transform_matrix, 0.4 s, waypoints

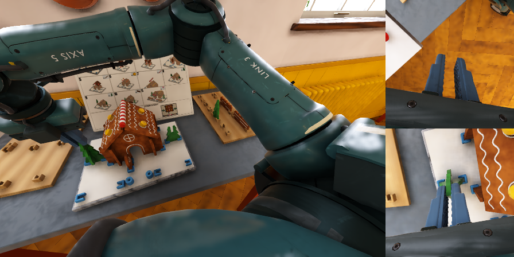R 447 88 113, 26 -5 -96, -20 -98 0, 7. L 348 390 291, 0 1 -100, -94 -35 0, 15. Base. Head -32 43. Camera 100 -44 364, 62 -39 -68, -53 -85 0
right matrix: 0.944 -0.205 0.260 0.447 -0.198 -0.979 -0.051 0.088 0.265 -0.003 -0.964 0.113; gripper: 0.007
left matrix: 0.345 -0.939 0.001 0.348 -0.939 -0.345 0.007 0.390 -0.006 -0.003 -1.000 0.291; gripper: 0.015
base: 0.000 0.000 0.000
head: -0.563 0.746

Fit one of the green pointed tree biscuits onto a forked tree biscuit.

right matrix: 0.944 -0.205 0.260 0.448 -0.199 -0.979 -0.050 0.087 0.265 -0.004 -0.964 0.098
